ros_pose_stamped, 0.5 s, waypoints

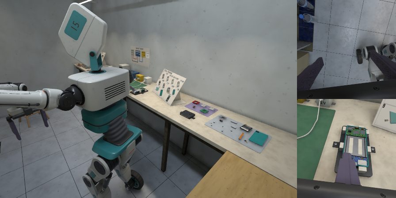R 328 -680 847, -23 -73 -64, -95 31 -1, 0. L 288 328 914, 0 0 -100, 0 -100 0, 128. Base. Camera -619 566 1446, 46 -78 -42, -86 -52 2
right_pose: {position: {x: 0.3282, y: -0.6804, z: 0.8473}, orientation: {x: 0.532, y: -0.732, z: 0.253, w: 0.342}}
right_gripper: {position: 0.0000}
left_pose: {position: {x: 0.2876, y: 0.3279, z: 0.9145}, orientation: {x: 1.000, y: 0.000, z: 0.000, w: 0.000}}
left_gripper: {position: 0.1280}
base: {forward: 0.0000, left: 0.0000, turn_left: 0.000}

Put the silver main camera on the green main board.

right_pose: {position: {x: 0.3156, y: -0.6840, z: 0.9670}, orientation: {x: 0.533, y: -0.733, z: 0.251, w: 0.341}}
right_gripper: {position: 0.0310}
left_pose: {position: {x: 0.2879, y: 0.3275, z: 0.9150}, orientation: {x: 1.000, y: 0.000, z: 0.000, w: 0.000}}
